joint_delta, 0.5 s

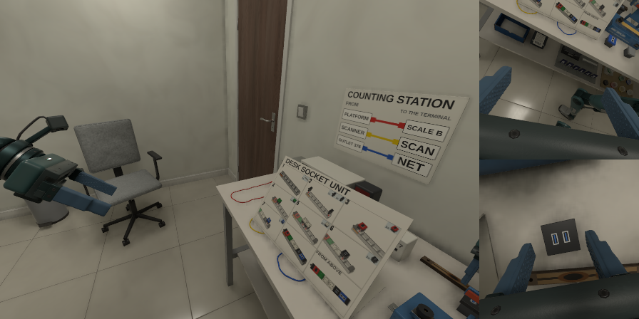R joints 70 76 -85 46 -74 92 -145, 354 -631 82, -14 29 -95, 92 40 -1, 62. L joints 58 58 -27 102 -68 90 -17, 455 225 342, 15 -74 -66, -89 -40 24, 110. Torso joints 402. Base. Camera 121 -8 564, 91 -8 -41, -9 -100 0

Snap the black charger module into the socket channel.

R451484495491528453494500 B500500500
